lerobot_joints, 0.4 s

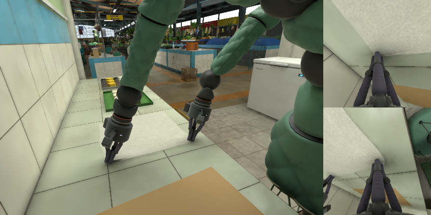R joints -53 59 29 73 -4 22 55, 336 354 814, 0 30 -95, 2 -95 -30, 4. L joints 54 24 23 89 -75 25 13, 328 680 815, -1 39 -92, 2 -92 -39, 3. Torso joints 227. Camera -190 662 1195, 88 -31 -37, -35 -94 -4
{"right_j1.pos": -52.8, "right_j2.pos": 58.6, "right_j3.pos": 28.5, "right_j4.pos": 72.6, "right_j5.pos": -3.6, "right_j6.pos": 22.5, "right_j7.pos": 55.0, "right_grip.pos": 4, "left_j1.pos": 54.0, "left_j2.pos": 24.3, "left_j3.pos": 22.9, "left_j4.pos": 89.0, "left_j5.pos": -75.2, "left_j6.pos": 24.8, "left_j7.pos": 13.0, "left_grip.pos": 3, "t1.pos": 227.5}

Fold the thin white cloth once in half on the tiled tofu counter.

{"right_j1.pos": -54.2, "right_j2.pos": 56.1, "right_j3.pos": 29.2, "right_j4.pos": 74.8, "right_j5.pos": -3.6, "right_j6.pos": 22.3, "right_j7.pos": 56.4, "right_grip.pos": 1, "left_j1.pos": 54.8, "left_j2.pos": 21.6, "left_j3.pos": 23.1, "left_j4.pos": 91.5, "left_j5.pos": -75.0, "left_j6.pos": 24.3, "left_j7.pos": 12.1, "left_grip.pos": 0, "t1.pos": 227.3}
